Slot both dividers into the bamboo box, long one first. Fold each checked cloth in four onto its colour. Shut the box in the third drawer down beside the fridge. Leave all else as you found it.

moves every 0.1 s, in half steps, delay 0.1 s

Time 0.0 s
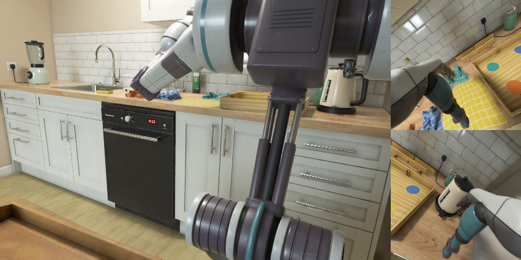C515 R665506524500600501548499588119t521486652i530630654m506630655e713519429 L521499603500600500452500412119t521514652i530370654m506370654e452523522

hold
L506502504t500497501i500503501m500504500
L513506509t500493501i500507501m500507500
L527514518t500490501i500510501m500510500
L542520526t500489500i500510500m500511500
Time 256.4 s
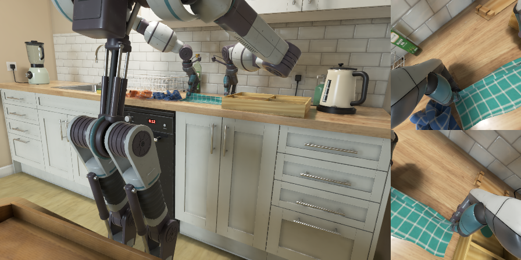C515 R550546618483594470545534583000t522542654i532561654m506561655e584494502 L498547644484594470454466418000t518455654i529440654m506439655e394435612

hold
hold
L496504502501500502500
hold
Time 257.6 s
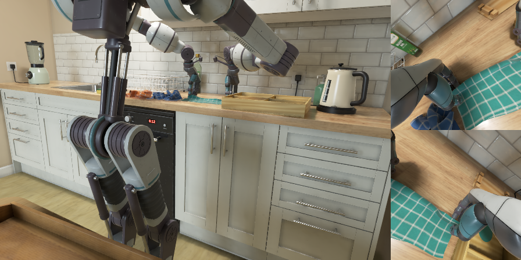C515 R552545621483594470545534582031t521531653i530581655m506584654e583493504 L499547648483594470455466418032t522468653i530415655m505416655e396435613

R504500507i500504500 L505500504t500501500
R504498507 L503500505m500498500
R504500507 L504500507
R504500507 L504500507
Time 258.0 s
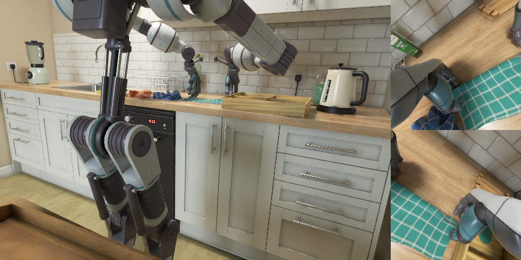C515 R553545622483594470545534582045t521525653i530591655m506591654e583493505 L500547649483594470455466418046t521475653i530409654m506409654e397436613

R504500507 L504498507
R504498507 L504498507
R504498507 L504500507
R504498507 L504500507
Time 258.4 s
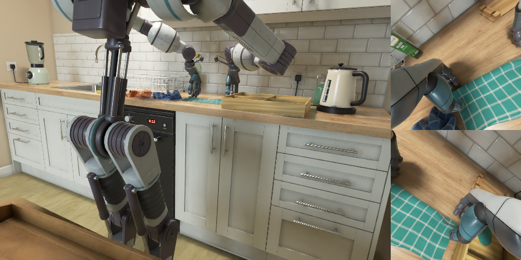C515 R554545623483594470545534582045t521525653i530591655m506591654e582493506 L501547650483594470455466418046t521475653i530409654m506409654e398436613

R504498507 L505498509
R505496511 L508494512
R508492516 L509490513
R510490520 L510490515
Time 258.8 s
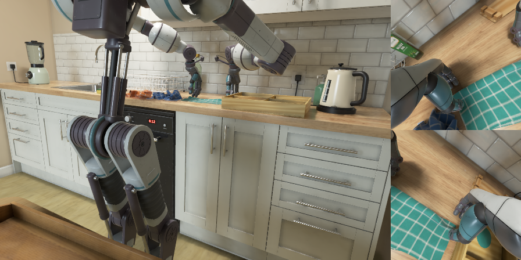C515 R555544626484594470545534582045t521525653i530591655m506591654e581492509 L502546653483594470455466418046t521475653i530409654m506409654e400437613

R510488520 L510488520e513492500
R510480515504500498500e503484510 L509480518504500498500
R508470512507500496500 L507468514507500496500
R506454508511500495500 L504454507511500495500
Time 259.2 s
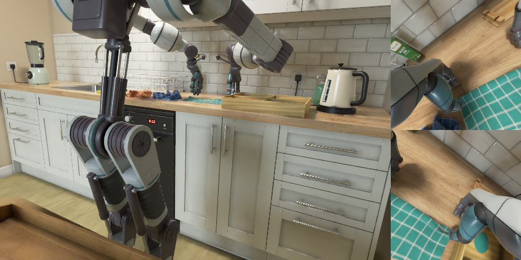C515 R557541630484594471545533583045t521525653i530591655m506591654e581489511 L504543657484595471454467417046t521475653i530409654m506409654e401434613

R502454504511500495500 L501452502511500495500
R501470502506500495500 L501470502506500495500
hold
R498504501500500500500 L501504502
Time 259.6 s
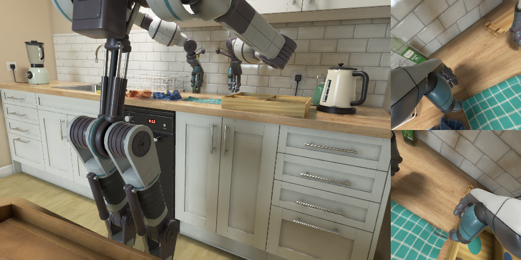C515 R558533631488597477546526585045t521525653i530591655m506591654e583487510 L505534657488597477453474415046t521475653i530409654m506409654e398431612

hold
hold
hold
R499500498
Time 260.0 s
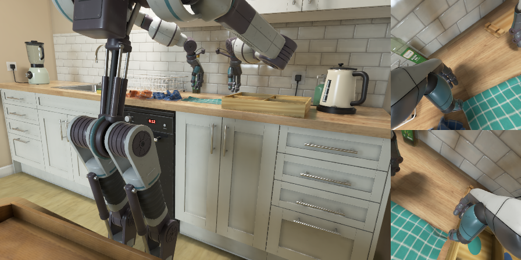C515 R558533631488597477546526585045t521525653i530591655m506591654e583487510 L505535658488597477453474415046t521475653i530409654m506409654e398431612

L497500499
R500502500
R499502498
hold
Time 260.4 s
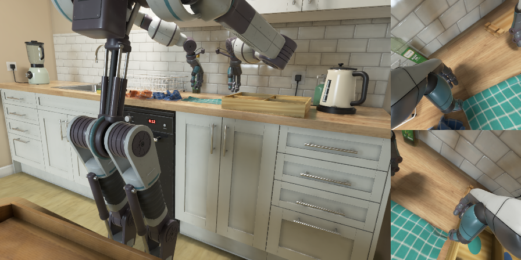C515 R558533631488597477546526585045t521525653i530591655m506591654e583487509 L505535658488597477453474415046t521475653i530409654m506409654e397431612

hold
hold
R496500500500496500500t500497500i500503500m500504500 L494498501
R491498500502490499500t500493500i500506500m500507500 L487494502502500499500
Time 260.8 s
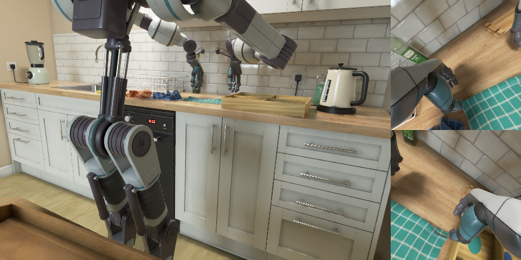C515 R557533630488597477546526585045t521525653i530591655m506591654e583487509 L505535657488597477453474415046t521475653i530409654m506409654e397431612

R485496501504482500500t500490500i500509500m500510500 L477488503504500498500
R478494500504476500500t500490500i500509500m500509500 L468484503504500498500e467482497
R474494498506472499500 L462480504504500498500
R474494498506470499500 L460480505504500498500
